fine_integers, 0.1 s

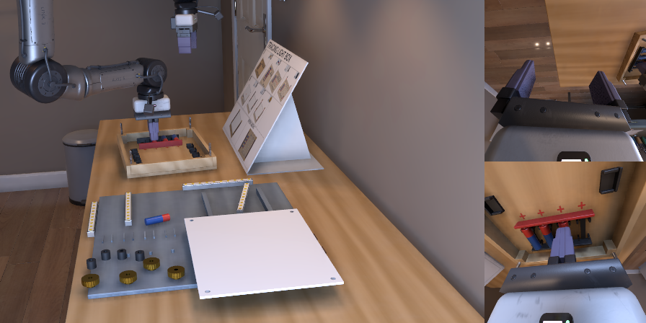R 177 70 40, 0 0 -100, -94 -35 0, 0. L 223 405 229, 0 0 -100, 0 -100 0, 94. Base. Camera 595 -1625 521, -10 95 -31, 100 9 -3
17674,7036,3964,-25766,17944,-22,0,22289,40510,22928,-31386,-70,14,9400,0,0,0

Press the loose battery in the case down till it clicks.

17648,6816,5464,-25782,17954,-36,0,22275,40549,22999,-31382,-71,16,9400,-3,9,1
